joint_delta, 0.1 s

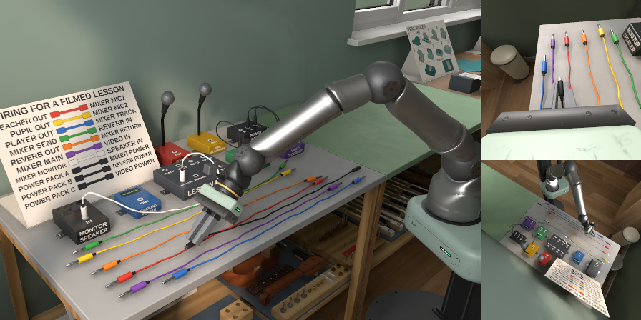R joints 0 46 -6 80 74 26 89, 801 38 43, 67 34 -66, 46 -89 1, 11. Torso joints 328. Base. Camera 994 938 687, -28 -86 -43, -95 30 3

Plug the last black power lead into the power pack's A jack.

R447474412457372577638489 B500500500
